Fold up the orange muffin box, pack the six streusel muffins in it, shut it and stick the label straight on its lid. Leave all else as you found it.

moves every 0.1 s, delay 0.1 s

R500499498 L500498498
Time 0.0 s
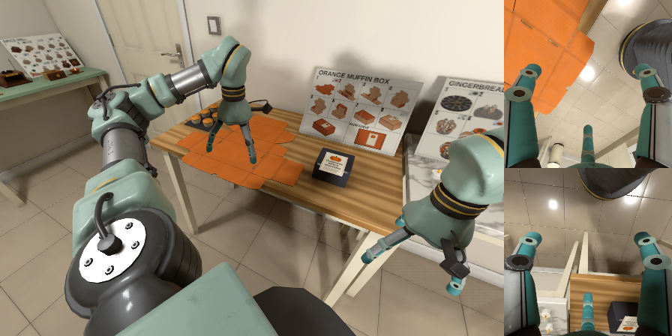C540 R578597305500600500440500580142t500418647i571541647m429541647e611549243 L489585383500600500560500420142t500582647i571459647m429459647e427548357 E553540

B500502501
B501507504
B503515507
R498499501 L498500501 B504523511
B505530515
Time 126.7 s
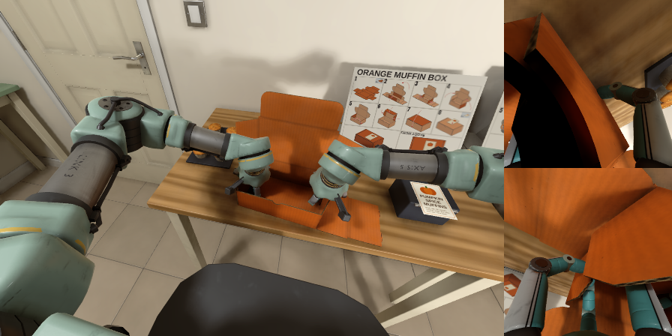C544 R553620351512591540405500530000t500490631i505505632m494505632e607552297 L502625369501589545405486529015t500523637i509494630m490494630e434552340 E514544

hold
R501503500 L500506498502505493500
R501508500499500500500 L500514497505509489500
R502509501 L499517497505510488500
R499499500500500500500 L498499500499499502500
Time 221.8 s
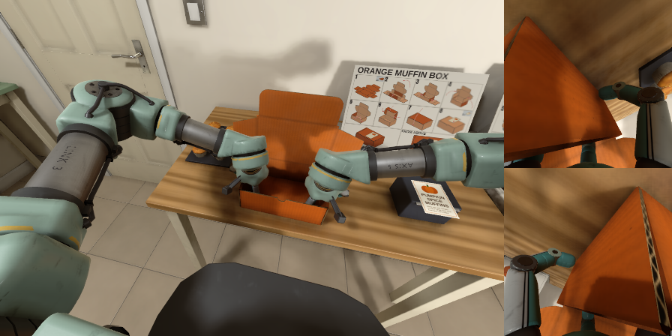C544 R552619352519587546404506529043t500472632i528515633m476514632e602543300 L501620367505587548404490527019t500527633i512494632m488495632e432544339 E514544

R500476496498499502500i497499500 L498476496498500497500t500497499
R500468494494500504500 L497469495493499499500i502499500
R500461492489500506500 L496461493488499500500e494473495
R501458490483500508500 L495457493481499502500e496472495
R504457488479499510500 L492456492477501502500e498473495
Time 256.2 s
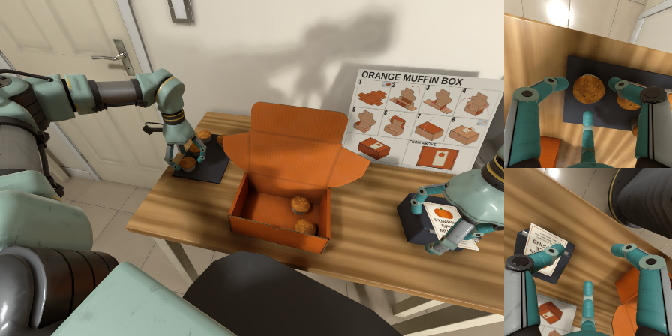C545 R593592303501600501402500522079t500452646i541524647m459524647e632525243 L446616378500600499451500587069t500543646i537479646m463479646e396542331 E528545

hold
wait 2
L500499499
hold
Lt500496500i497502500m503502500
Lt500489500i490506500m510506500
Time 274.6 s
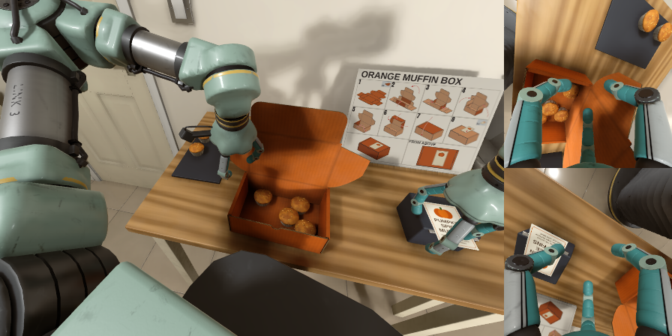C545 R593592303500600501402500522079t500452646i541524647m459524647e632525244 L487583346496596528439475575057t500536647i532482646m468482647e425516341 E528545

L426502531491508500500
L435511542491508500500
L447520554491508500500
L461528564491508500500
L471532570491508501500e508511510
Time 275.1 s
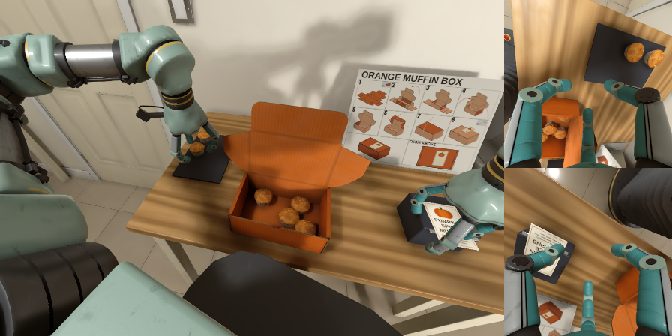C545 R593592303501600501402500522079t500452646i541524647m459524647e632525244 L460588363499599514448488585057t500536647i532482646m468482647e395530328 E528545

L477535573492507501500e521506519
L481534572493507501500e530503524
L484531566494506500500
L486527557495506500500
L489521546496505500500
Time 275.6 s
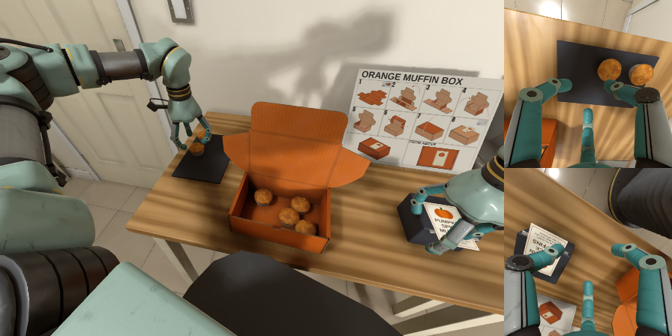C545 R593592303501600501402500521079t500452646i541524647m459524647e632525243 L452601389500600502456498590057t500536647i532482646m468482647e404532336 E528545

L493515534
L497508520499502500500
hold
hold
hold
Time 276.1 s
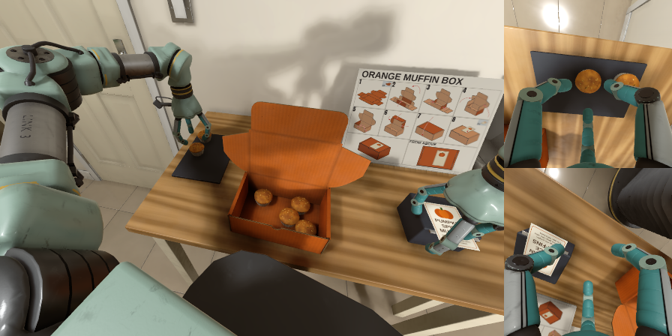C545 R593592303501600501402500522079t500452646i541524647m459524647e632525243 L450605398500600500459500591057t500536647i532482646m468482647e411534340 E528545

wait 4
L501498498
hold
L501498498
hold
hold
L501504498t500507500i505496500m494497500
L501511498
L501523498i505497500
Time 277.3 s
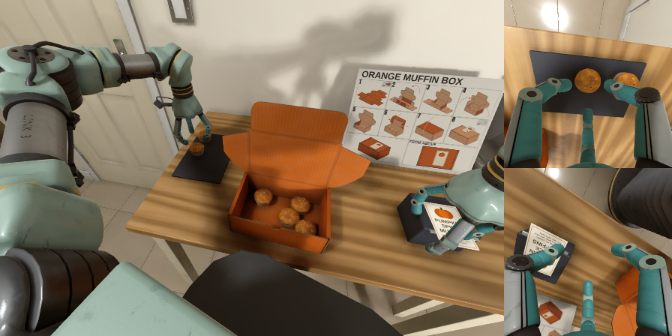C545 R593592303501600501402500522079t500452646i541524647m459524647e632525243 L450606398500600500459500591062t500539647i534480646m466480647e411534340 E528545

L500531498
L500533498
L500528498
L500517498
L500508499
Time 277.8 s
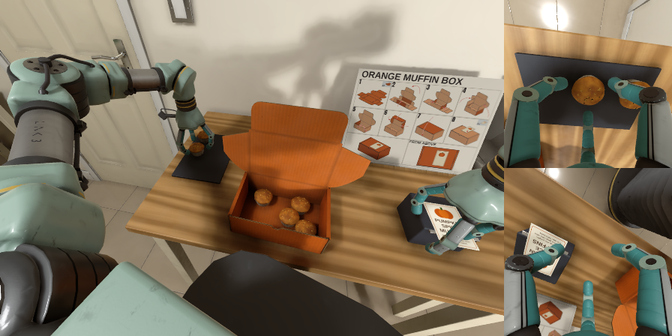C545 R593592303501600501402500522079t500452646i541524647m459524647e632525243 L450617398500600500459500591070t500543647i537478646m463479647e411540341 E528545

hold
hold
hold
Lt500496500i497502500m504502500
Lt500488500i490506500m511506500
Lt500488500
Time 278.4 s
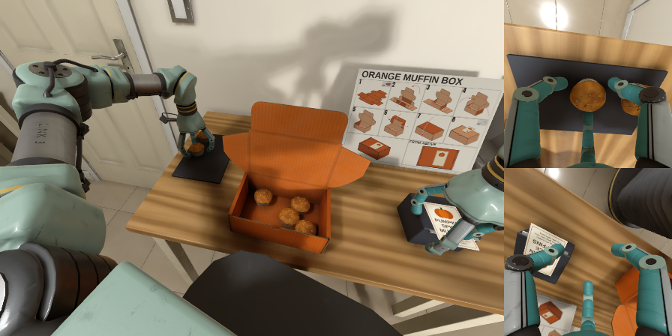C545 R593592303501600501402500522079t500452646i541524647m459524647e632525243 L450618398500600500459500591066t500541647i536479646m464479647e411540341 E528545

Lt500493500i490506500m506503500
Lt500497499i496503499m505503498
Lt500493498i492504498m509505497
Lt500492497i492504497m511506496
Lt500492498i491504497
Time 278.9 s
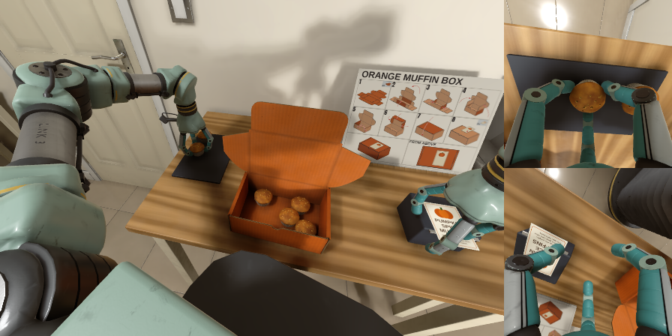C545 R593592303501600501402500522079t500452646i541524647m459524647e632525243 L450618398500600500459500591045t500530646i527485646m474485646e411540341 E528545

L500496498m509506497
L500485498
L501472497
L503454491500501501500
L505443480499501502500
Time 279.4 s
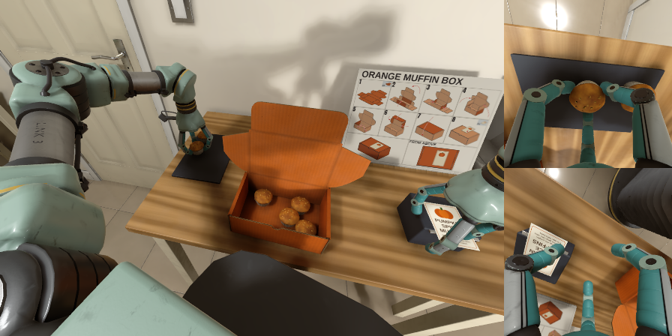C545 R593592303501600501402500522079t500452646i541524647m459524647e632525243 L450614397500600500459500591043t500529646i526485646m474485646e411537340 E528545

L510446460497503503500
L514455442496504504500e484481486
L516467429495504506500e483487486
L518473423495505506500
L521478421494505507500
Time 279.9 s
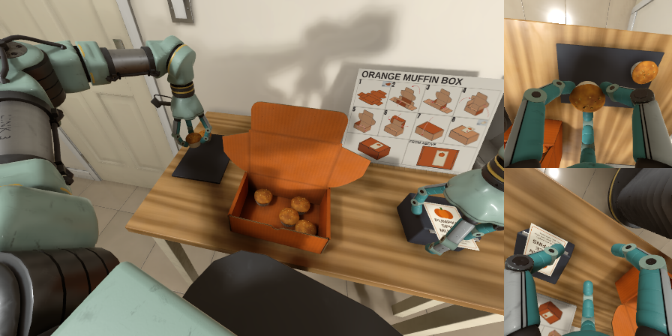C545 R593592303501600501402500522079t500452646i541524647m459524647e632525243 L454597380495600497463501593042t500529646i526485646m475486646e404530335 E528545

L526481421494505507500
L534486423493505507500
L543491427493505507500
L552496432493506507500
L558500437494506507500e560486527
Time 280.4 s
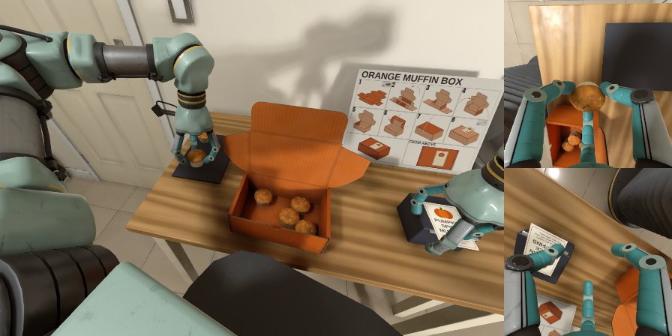C545 R593592303501600501402500522079t500452646i541524647m459524647e632525244 L464591354487599491468504595042t500528646i526485646m475486646e406526335 E528545

L565503445494506506500e574488529
L571506453494505506500
L572516463494505505500
L568528472494504505500
L550545482
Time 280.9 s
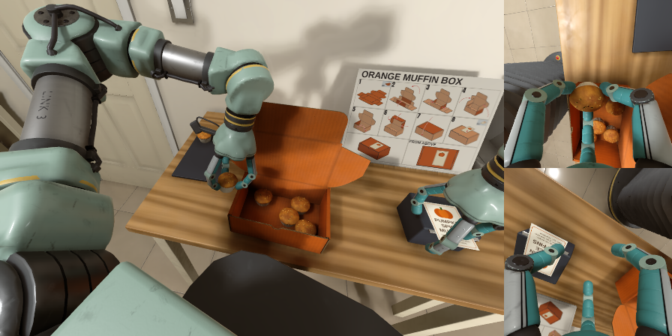C545 R593592303501600501402500522079t500452646i541524647m459524647e631525244 L491593333476596485475509597041t500528646i526485646m475486646e439523347 E528545

L530556490i493505498m507504498
L513556495
L504549497499500499500
L501537498
L500527499
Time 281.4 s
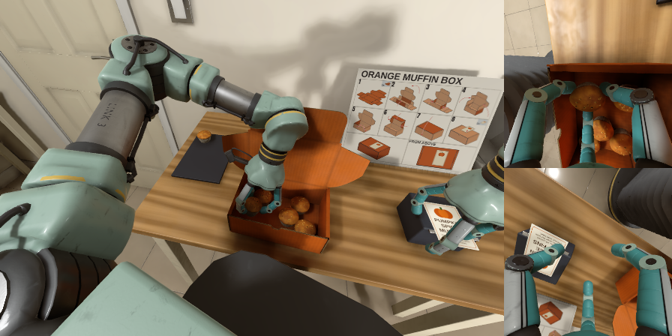C545 R593592303500600501402500522079t500452646i541524647m459524647e631525243 L501612329473595482477511597041t500528646i526486646m476486646e451536351 E528545

L500516499
hold
L499502499
hold
hold
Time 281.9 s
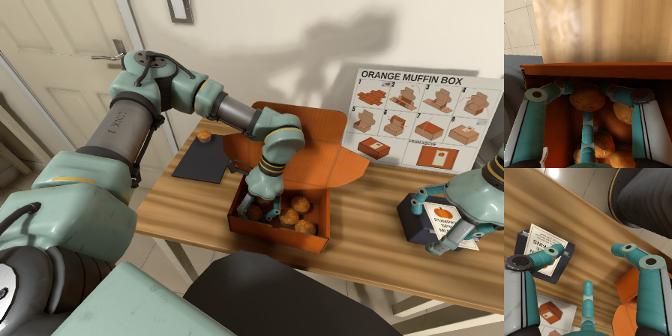C545 R593592303500600501402500522079t500452646i541524647m459524647e631525243 L501618329474595482477512597041t500528646i526486646m476486646e451539352 E528545

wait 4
L499499500
hold
hold
hold
Lt500496499i494503498m505503499
Lt500499500i498501500m502501500
Lt500501500i501500500m499500500
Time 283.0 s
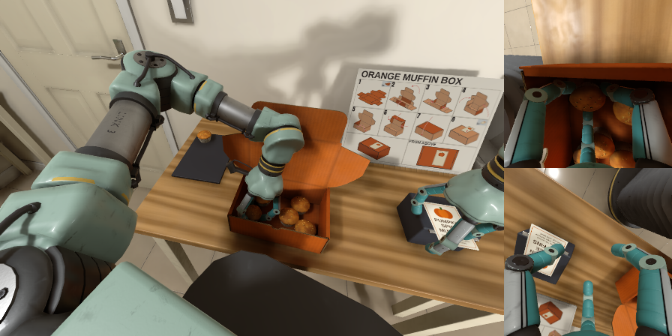C545 R593592303500600501402500522079t500452646i541524647m459524647e631525243 L501618329474595482477512597042t500529646i526486646m475486646e451539352 E528545

Lt500502500i502499500m498499500
Lt500503500i503498500m497498500
Lt500504500i504498500m497498500
Lt500504500i504497500m496497500
Lt500504500
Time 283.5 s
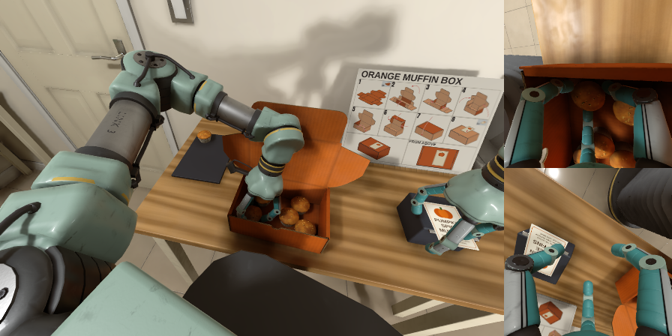C545 R593592303500600501402500522079t500452646i541524647m459524647e631525243 L501618329474595482477512597052t500534646i530483646m471483647e451539352 E528545

Lm497499500
hold
L499497499m499500500
L499486499
L499472499
L499453499
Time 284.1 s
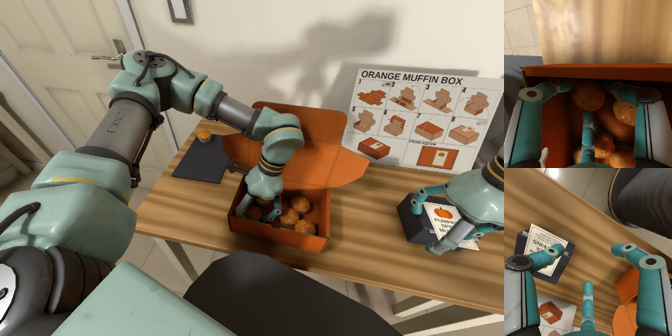C545 R593592303500600501402500522079t500452646i541524647m459524647e631525243 L501617329474595482477512597057t500536646i532482646m469482647e450537352 E528545

L495440500
L480438504502496499500
L461447509504492498500
L441466515506487497500
L429484520506484497500
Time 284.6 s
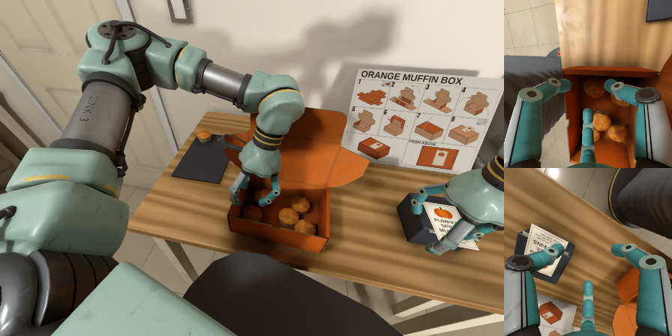C545 R593592303500600501402500522079t500452646i541524647m459524647e631525243 L494596331476596484473509596057t500536646i532482646m469482647e436525347 E528545

L425496528507482496500
L427499536508481496500e419509468
L433499546508481496500
L441497555508481496500
L451498564508481497500
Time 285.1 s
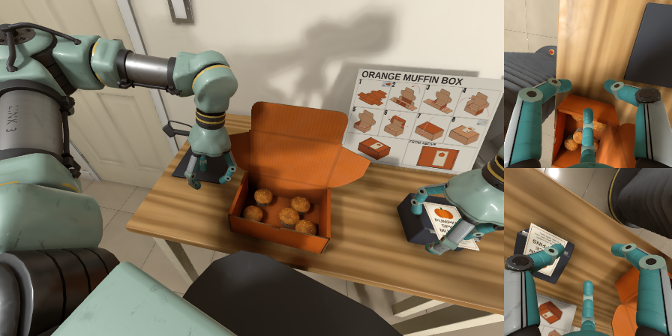C545 R593592303500600501402500522079t500452646i541524647m459524647e632525243 L470594342485598488453504588057t500536646i532482646m469482647e410527338 E528545

L460500571509481497500
L472504576509481497500
L482508579509482497500
L490512581509482496500
L496514581509482496500
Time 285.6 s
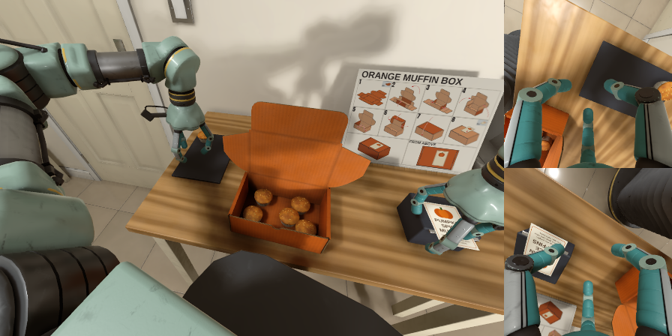C545 R593592303501600501402500522079t500452646i541524647m459524647e632525244 L455595370492600494432499573057t500536646i532482646m469482647e401531333 E528545

L499515582509482496500
L500515580509482496500
L500514575509483497500
L501512567508485497500
L501510554507488497500
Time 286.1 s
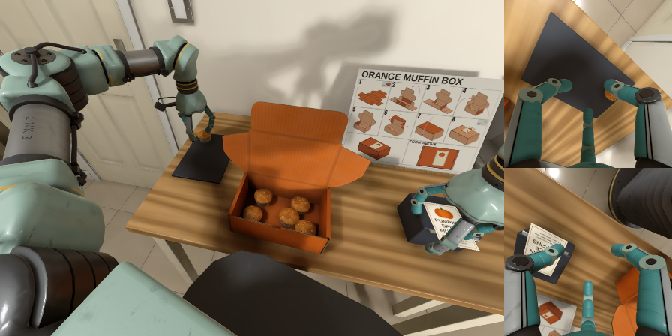C545 R593592303501600501402500522079t500452646i541524647m459524647e632525243 L454601401498600503416497555057t500536646i532482646m469482647e413535342 E528545

L502507542506490498500
L502504526
hold
hold
hold
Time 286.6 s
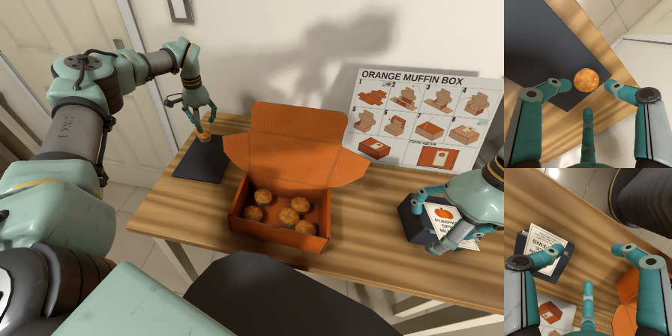C545 R593592302501600501402500522079t500452646i541524647m459524647e632525243 L453604417500600509410496543057t500536646i532482646m469482647e425539347 E528545

hold
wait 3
L502498498
hold
hold
hold
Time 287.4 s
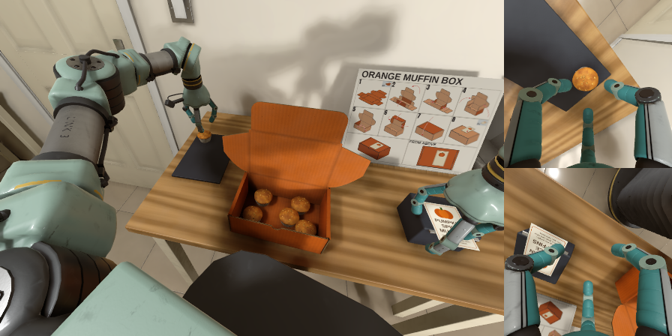C545 R593592303501600501402500522079t500452646i541524647m459524647e632525243 L454605418500600510410495543057t500536646i532482646m469482647e425539347 E528545

hold
L501504498t500507500i506497500m494496500
L502511497
L502523497m495497500
L501531498
L500533498e506516503
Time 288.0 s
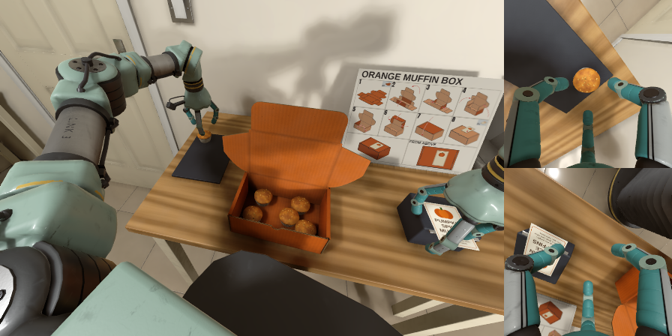C545 R593592303501600501402500522079t500452646i541524647m459524647e632525243 L455608417499600510410495543068t500543646i537479646m464479647e425541347 E528545

L500528498
L500517498
hold
hold
hold
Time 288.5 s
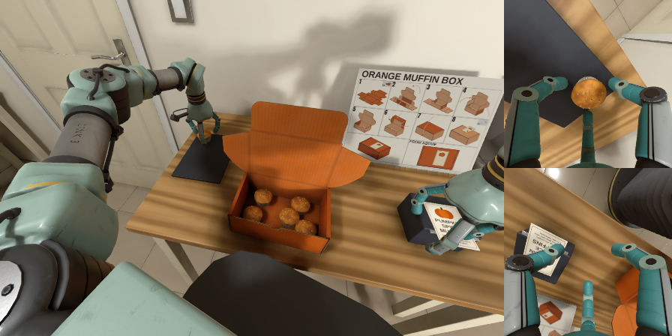C545 R593591302501600501402500522079t500452646i541524647m459524647e632525243 L455618417500600510410495543070t500543646i537479646m463479647e426545348 E528545

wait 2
Lt500496500i497502500m504502500
Lt500488500i490506500m510506500
Lm510506500
Lt500490500i490505500m509505500
Lt500497499i496502499m505503499
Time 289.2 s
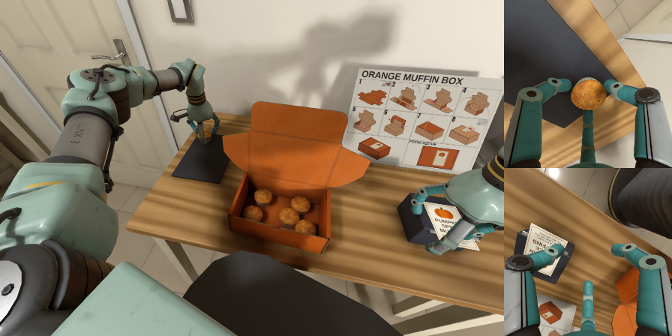C545 R593591303501600501402500522079t500452646i541524647m459524647e632525243 L455618417500600510410495543050t500533646i529484646m471484647e426545348 E528545

Lt500495498i493504498m508505497
Lt500493498i491505497m510506496
Lm509505497
L500496498
L500486498
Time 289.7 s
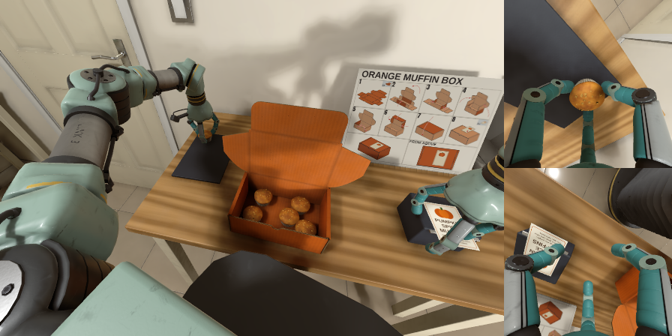C545 R593591303501600501402500522079t500452646i541524647m459524647e632525243 L455618417500600510410495543046t500531646i527484646m474485646e426545348 E528545

L500472497i492505497
L501454489500503499500
L503443476499507499500
L504449455497514499500
L505462436496519500500
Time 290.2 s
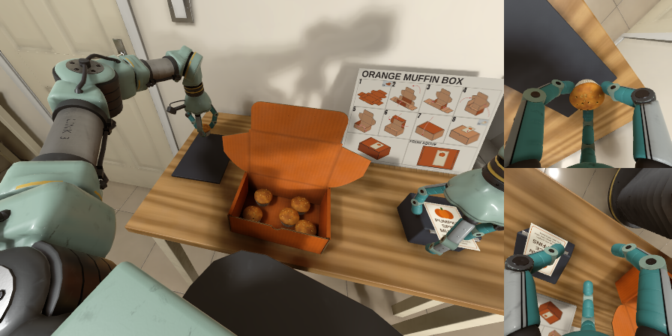C545 R593592302501600501402500522079t500452646i541524647m459524647e632525243 L455605414501600510412496547045t500530646i527484646m474485646e420537345 E528545

L506476422495524500500i494506498m507503498
L507484416494526499500
L508487414494527499500
L509488413493527499500
L511488413493527499500
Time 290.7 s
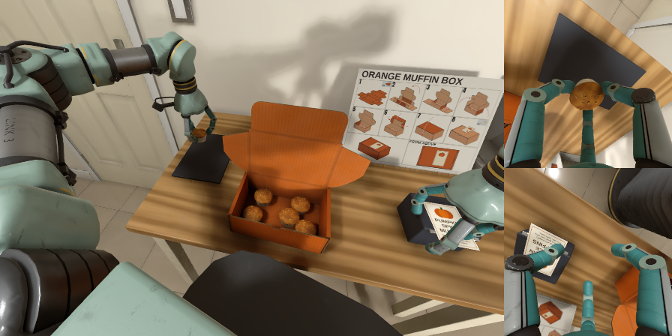C545 R593591303501600501402500522079t500452646i541524647m459524647e632525243 L458596385504600503430500572044t500530646i527485646m475485646e402533334 E528545

L514489414493527499500
L522490417493527499500e491495492
L532491420493528499500
L544492427493528499500
L555494434493528499500
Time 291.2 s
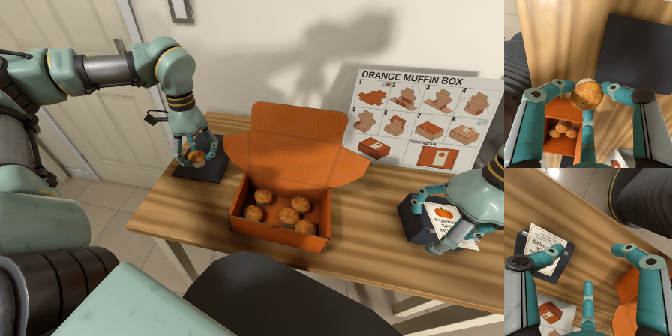C545 R593591303501600501402500522079t500452646i541524647m459524647e632525244 L464593356504600495457507590044t500530646i527486646m475485646e397533331 E528545

L565497444494527499500t500495498i493504498m505504498
L572499451494527499500e571483536
L577501457493527498500e582484535
L580504461493527498500e589488532
L578512464493526498500e590499528
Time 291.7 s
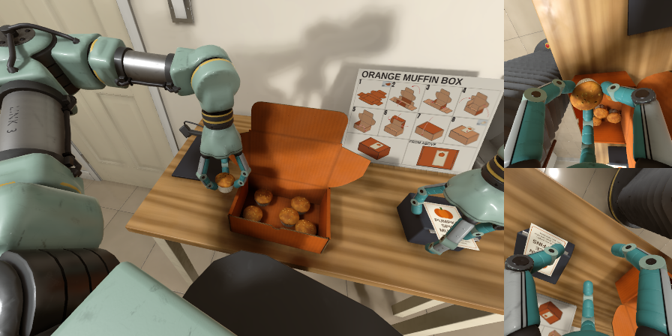C545 R593592303501600501402500522079t500452646i541524647m459524647e632525244 L490592333501599485496515599043t500530646i527486646m475486646e423525344 E528545

L572523468494523498500
L553541476496517498500
L533555484497510499500
L515557492498505499500
L505551496499502499500
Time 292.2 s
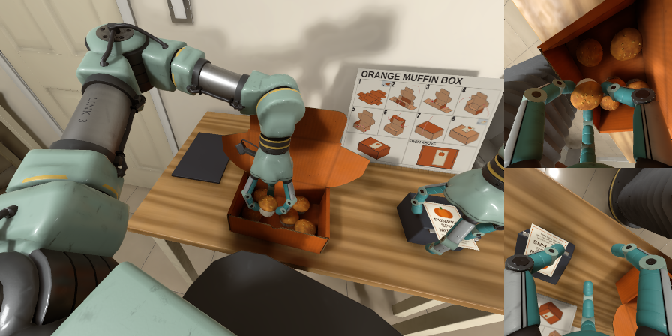C545 R593592303500600501402500522079t500452646i541524647m459524647e631525244 L512604323497598479520521596043t500530646i527486646m475486646e447533351 E528545

L501538498
L500528498
L500516499
L500508499
hold
